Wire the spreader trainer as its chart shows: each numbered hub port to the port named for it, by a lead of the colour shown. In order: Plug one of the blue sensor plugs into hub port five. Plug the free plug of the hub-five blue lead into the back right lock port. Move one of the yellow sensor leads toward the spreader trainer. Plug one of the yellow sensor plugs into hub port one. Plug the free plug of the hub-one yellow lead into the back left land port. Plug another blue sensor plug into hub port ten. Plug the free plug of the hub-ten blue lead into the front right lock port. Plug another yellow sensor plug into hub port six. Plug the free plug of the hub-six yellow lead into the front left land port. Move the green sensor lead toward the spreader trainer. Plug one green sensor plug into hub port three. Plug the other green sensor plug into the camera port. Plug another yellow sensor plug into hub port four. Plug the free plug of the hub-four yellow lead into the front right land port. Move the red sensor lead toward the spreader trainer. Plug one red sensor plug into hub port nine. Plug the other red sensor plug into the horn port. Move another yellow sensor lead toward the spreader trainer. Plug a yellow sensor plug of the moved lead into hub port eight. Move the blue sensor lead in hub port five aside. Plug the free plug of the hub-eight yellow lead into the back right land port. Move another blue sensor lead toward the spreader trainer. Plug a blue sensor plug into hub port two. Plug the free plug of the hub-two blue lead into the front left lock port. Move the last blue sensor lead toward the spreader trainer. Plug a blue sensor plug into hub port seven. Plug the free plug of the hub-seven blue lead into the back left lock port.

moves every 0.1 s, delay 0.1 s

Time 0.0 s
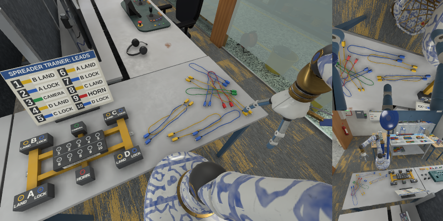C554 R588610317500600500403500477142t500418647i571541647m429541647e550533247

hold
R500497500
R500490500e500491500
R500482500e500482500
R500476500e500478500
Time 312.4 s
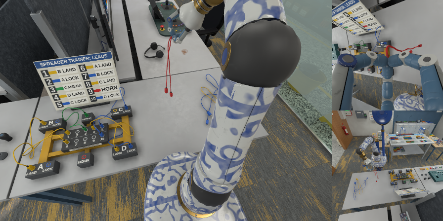C554 R509577398449581528571559460000t500492634i507505633m493504633e533532299

R504503494498500497500
R506504492497500496500
R508505490496500494500
R510507487495499493500
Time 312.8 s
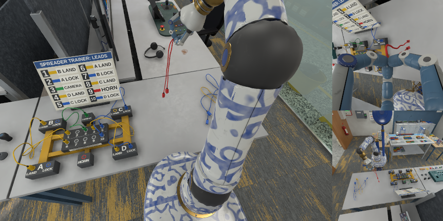C554 R511579395453584526573554459000t500492634i507505633m493504633e533531298

R512509484493499491500
R514510481492499489500
R515512479491500488500
R517513476491500486500
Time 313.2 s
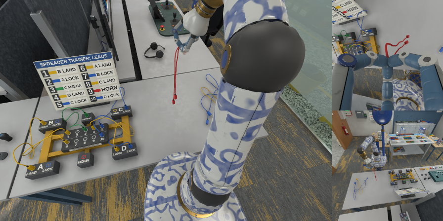C554 R517583387465592517580539455000t500492634i507505633m493504633e532531296

R519515474490498485500
R519516474489497485500
R519516476490496486500
R518517477491495486500
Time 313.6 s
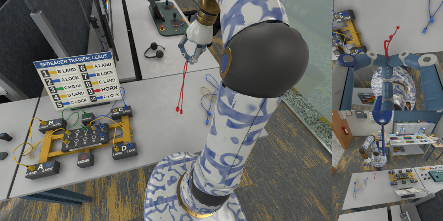C554 R526590376484599502587515453000t500492634i507505633m493504633e531530294

R515517478492493488500
R513517482493491490500
R511517485495489492500
R509517487496487493500
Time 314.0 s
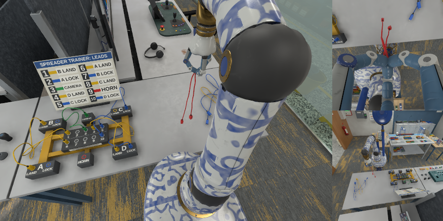C554 R533598367501600491593496463000t500492634i507505633m493504633e531530292

R507516489497485495500
R506516493497484497500
R504515495497483500500
R502515498498482501500
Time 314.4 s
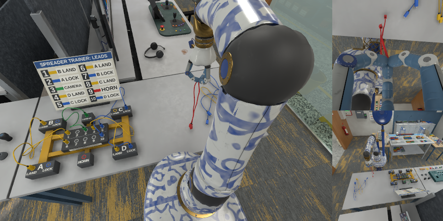C554 R536605363509599488598489485000t500492634i507505633m493504633e530529290

R501514499499481502500
R500514499499481503500
R499513499499482503500
R499513500498482502500
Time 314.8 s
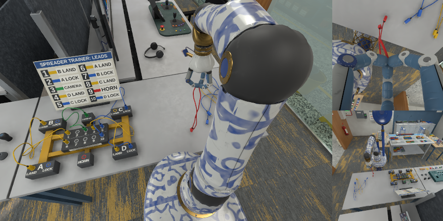C554 R536611362509599488599492513000t500492634i507505633m493504633e530529291

R499513500499481502500
R499513500499481503500
R498512499499482503500
R497512499498482503500
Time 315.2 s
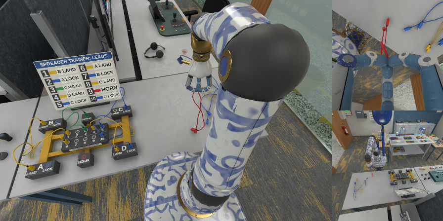C554 R536617362509599489591496540000t500492634i507505633m493504633e531530292

R496512499498482503500
R495511499499482503500
R494510499499481502500
R493510499499481502500
